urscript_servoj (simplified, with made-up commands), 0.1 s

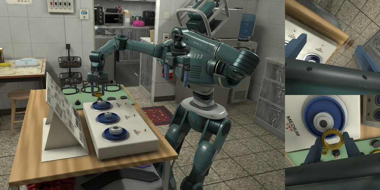R joints 106 50 -110 88 -79 83 -36, 507 -300 136, -2 0 -100, 95 -32 -1, 46. L joints 113 39 -80 118 118 -102 84, 332 119 297, 0 0 -100, 0 100 0, 110. Torso joints 414. Base. Camera 1145 882 632, -59 -73 -35, -79 62 4
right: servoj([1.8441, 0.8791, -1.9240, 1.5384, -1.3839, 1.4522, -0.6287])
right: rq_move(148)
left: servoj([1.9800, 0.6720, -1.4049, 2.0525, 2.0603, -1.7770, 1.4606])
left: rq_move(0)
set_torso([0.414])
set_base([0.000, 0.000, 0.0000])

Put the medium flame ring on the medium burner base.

right: servoj([1.8376, 0.8389, -1.9096, 1.5658, -1.3778, 1.4473, -0.5612])
right: rq_move(168)
left: servoj([1.9795, 0.6715, -1.4052, 2.0530, 2.0593, -1.7763, 1.4609])
